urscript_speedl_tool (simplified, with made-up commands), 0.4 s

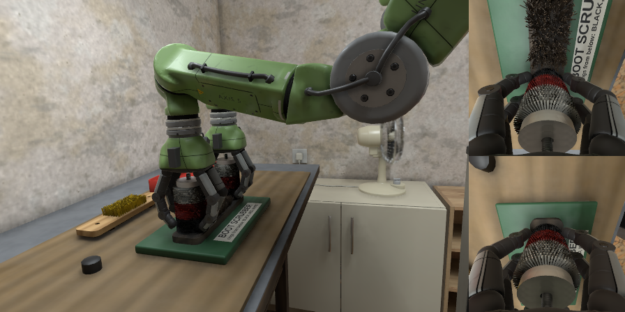R -27 208 709, 0 100 0, 94 0 -33, 44, tips 19 -30 146, 18 30 146, -18 29 146, -18 -30 146. L -88 208 541, 0 100 0, 94 0 -33, 45, tips 18 31 146, 18 -30 146, -18 -31 146, -18 31 146. Base. Camera 267, -1 18 98, 100 6 0

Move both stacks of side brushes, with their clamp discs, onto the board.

right: speedl(in_tool([0.001, 0.001, -0.015, 0.00, 0.00, 0.00]), a=5)
right: rq_move(203)
right: set_thumb([0.000, 0.036, -0.014])
right: set_index([0.000, -0.049, -0.022])
right: set_middle([0.000, -0.049, -0.022])
right: set_ring([0.000, 0.049, -0.019])
left: speedl(in_tool([0.000, 0.001, -0.015, 0.00, 0.00, 0.00]), a=5)
left: rq_move(204)
left: set_thumb([0.000, -0.042, -0.016])
left: set_index([0.000, 0.054, -0.021])
left: set_middle([0.000, 0.056, -0.023])
left: set_ring([0.000, -0.059, -0.025])
set_base([0.000, 0.000, 0.000])
